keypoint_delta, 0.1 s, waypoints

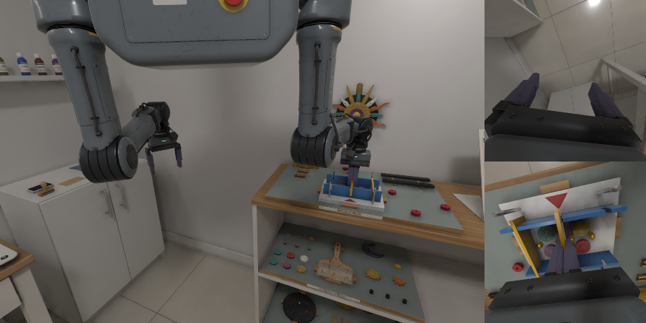R 398 381 809, 0 100 0, -91 0 42, 5. L -303 307 845, 0 100 0, -82 0 -57, 94. Base. Camera 456, -1 33 94, 100 4 0

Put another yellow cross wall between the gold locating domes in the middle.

R500511500495499503504499498 L500500500499500501501500499 B500500500
